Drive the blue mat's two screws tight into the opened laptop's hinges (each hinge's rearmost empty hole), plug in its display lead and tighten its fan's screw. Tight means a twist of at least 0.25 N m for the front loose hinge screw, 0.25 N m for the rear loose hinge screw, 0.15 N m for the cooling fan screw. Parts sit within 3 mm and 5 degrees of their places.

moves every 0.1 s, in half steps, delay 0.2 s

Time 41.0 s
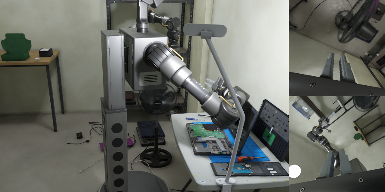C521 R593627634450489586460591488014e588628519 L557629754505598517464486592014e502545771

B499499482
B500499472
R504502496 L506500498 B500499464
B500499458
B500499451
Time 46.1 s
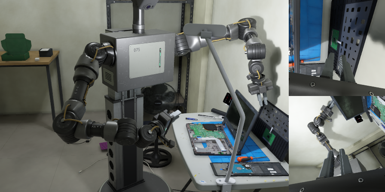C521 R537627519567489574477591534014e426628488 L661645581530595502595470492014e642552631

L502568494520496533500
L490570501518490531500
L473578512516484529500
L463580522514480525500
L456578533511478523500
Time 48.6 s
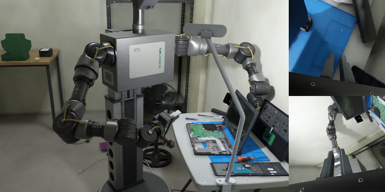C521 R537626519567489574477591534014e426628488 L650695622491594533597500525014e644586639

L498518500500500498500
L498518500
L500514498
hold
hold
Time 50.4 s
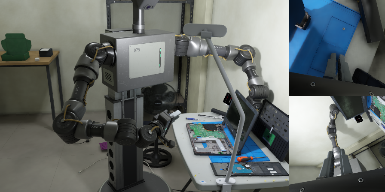C521 R537627519567489574477591534014e426628488 L650700622491594533597500525005e644589637

hold
L500500500
L500500500500500500497
hold
hold
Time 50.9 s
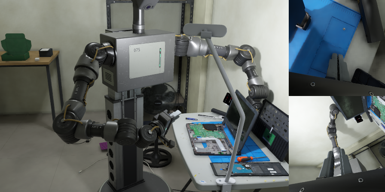C521 R537627519567489574477591534014e426628488 L649700622492594533597500525001e644589637

R500500502 L500490502500500500505
R502500502 L502480498
R504498504 L505466486496504502500
R504498506 L510460467494510502500
R504498506 L515456443492516504500
R504500506 L517458425490520505500
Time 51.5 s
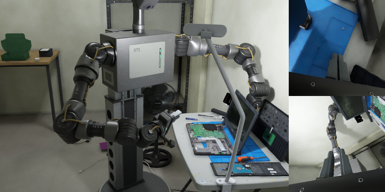C521 R538626520567489574477591534014e427628488 L651694619492595532598501522001e644585639

R504500504 L519458415488522507500
R504500506 L517456415486522507500
R504498506 L517452417484522505500
R504498506 L517448419484520503500
R504498506 L513444423482516503500
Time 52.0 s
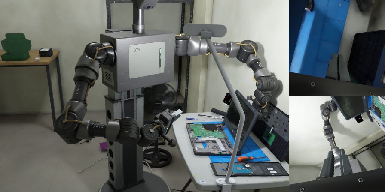C521 R539626521567489574477591534014e428629488 L655683599492597523600507503001e645580630

R506500506 L511438423478514501500
R506500506 L508432431476508499500e501462510
R504498506 L502426440474502500500e501460524
R504498506 L493418454470496498500
R504498506 L484412463468490498500
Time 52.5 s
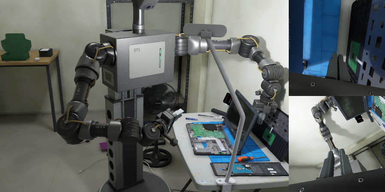C521 R541626522567489574477591534014e429629488 L658667581493600505599507492001e645572630

R504498508 L473412478468484498500
R504498508 L463416488470478500500
R504500506 L450420499472474502500
R504500506 L440428504476474505500
R504500506 L430438508481474509500
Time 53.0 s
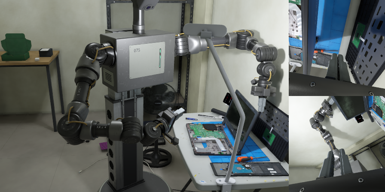C521 R542626524567489574477591534014e430630488 L650645575497597477600505506001e643567650

R504498506 L422446509485476515500
R504498506 L414456507491478519500
R506498506 L408464504495482524500
R506500504 L406474498500488528500e498488502
R504500504 L403478494504492534500
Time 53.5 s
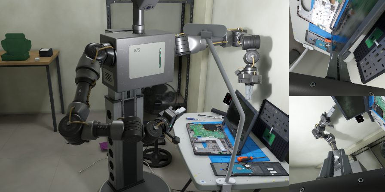C521 R543625525567489574477591534014e431631489 L630632577491593464595518524001e641567662

R504500504 L403482490508496536500
R504500506 L407484488510498539500
R506500506 L417484485512498539500
R506498506 L425482483512496539500
R504498506 L437476480510492537500
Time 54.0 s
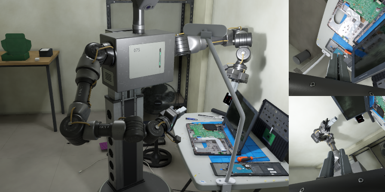C521 R544625526567489574477591534014e432631489 L607627575466589469584544531001e642564657

R504498506 L445470479506486536500
R504500506 L452470477502482534500
R504500506 L454476473496478532500
R504500506 L452490465494480532500
R504498506 L447500459494482534500e500520494
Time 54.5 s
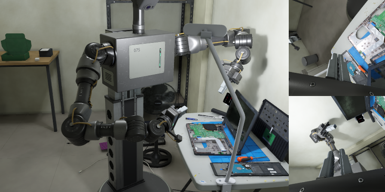C521 R546625528567489574477591534014e434632489 L593620569444576466563565543001e642566655

R506498506 L445508453494486536500e505522484
R504500504 L443512453494488538500
R504500506 L443514455494490538500
R504500506 L441514456494490538500
R504498506 L443512455494488538500
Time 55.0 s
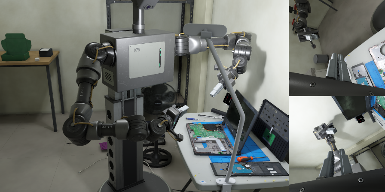C521 R547625529567489573477591534014e435632490 L579622558428554456534582545001e644573651

R504498506 L443512457494488536500
R504498506 L446508461494486536500
R506498506 L446504463492484535500
R506500506 L446498467490480535500e496552474
R504500506 L448496471488480531500
